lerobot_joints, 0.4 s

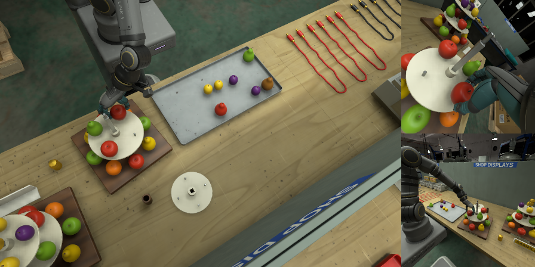R joints -42 15 -52 127 -38 43 111, 390 -144 142, 3 0 -100, -2 -100 0, 46, tips 12 7 105, 18 66 106, 3 66 106. Torso joints 579. Base. Camera 833 -153 909, -30 24 -92, 51 86 6
{"j1.pos": -42.3, "j2.pos": 15.2, "j3.pos": -52.1, "j4.pos": 127.1, "j5.pos": -37.6, "j6.pos": 43.1, "j7.pos": 111.2, "grip.pos": 57, "thumb_x.pos": 11.7, "thumb_y.pos": 7.3, "thumb_z.pos": 104.5, "index_x.pos": 18.1, "index_y.pos": 66.3, "index_z.pos": 105.8, "middle_x.pos": 3.0, "middle_y.pos": 65.7, "middle_z.pos": 105.6, "t1.pos": 578.6, "forward.pos": 0.0, "left.pos": 0.0, "turn_left.pos": 0.0}

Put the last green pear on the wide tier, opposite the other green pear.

{"j1.pos": -45.5, "j2.pos": 8.0, "j3.pos": -53.4, "j4.pos": 126.4, "j5.pos": -41.0, "j6.pos": 50.1, "j7.pos": 111.0, "grip.pos": 80, "thumb_x.pos": 12.7, "thumb_y.pos": 0.1, "thumb_z.pos": 104.6, "index_x.pos": 18.1, "index_y.pos": 77.5, "index_z.pos": 105.8, "middle_x.pos": 3.0, "middle_y.pos": 77.5, "middle_z.pos": 105.6, "t1.pos": 578.6, "forward.pos": 0.0, "left.pos": 0.0, "turn_left.pos": 0.0}
